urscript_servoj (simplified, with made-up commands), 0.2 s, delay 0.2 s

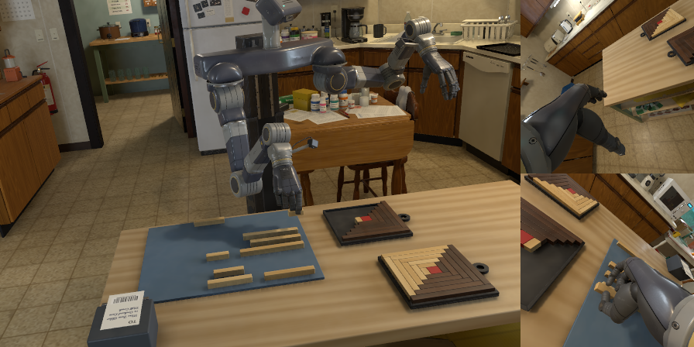R joints 2 28 -8 107 -8 -99 21, 519 -193 61, 1 5 -100, 95 -30 0, 4, tips 18 33 106, 19 59 108, 6 44 66, -10 42 59, -22 40 53. L joints 90 86 -46 101 88 -97 8, 393 432 284, 0 0 -100, -100 0 0, 96, tips 15 12 123, 21 -106 124, 4 -106 125, -13 -107 122, -28 -104 102. Torso joints 551. Base. Camera 1614 -761 696, -85 36 -38, 42 90 -8
right: servoj([0.0374, 0.4811, -0.1460, 1.8596, -0.1445, -1.7224, 0.3685])
right: rq_move(245)
right: set_thumb([0.018, 0.033, 0.106])
right: set_index([0.019, 0.059, 0.108])
right: set_middle([0.006, 0.044, 0.066])
right: set_ring([-0.010, 0.042, 0.059])
right: set_little([-0.022, 0.040, 0.053])
left: servoj([1.5676, 1.5043, -0.8112, 1.7560, 1.5380, -1.6930, 0.1430])
left: rq_move(0)
left: set_thumb([0.015, 0.012, 0.123])
left: set_index([0.021, -0.106, 0.124])
left: set_middle([0.004, -0.106, 0.125])
left: set_ring([-0.013, -0.107, 0.122])
left: set_little([-0.028, -0.104, 0.102])
set_torso([0.551])
set_base([0.000, 0.000, 0.0000])

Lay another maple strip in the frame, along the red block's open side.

right: servoj([-0.1962, 0.5968, -0.2340, 1.6647, -0.2469, -1.7141, 0.6493])
right: rq_move(254)
right: set_thumb([0.018, 0.035, 0.105])
right: set_index([0.019, 0.056, 0.106])
right: set_middle([0.006, 0.044, 0.067])
right: set_ring([-0.010, 0.041, 0.060])
right: set_little([-0.021, 0.040, 0.053])
set_base([0.000, 0.000, 0.0003])
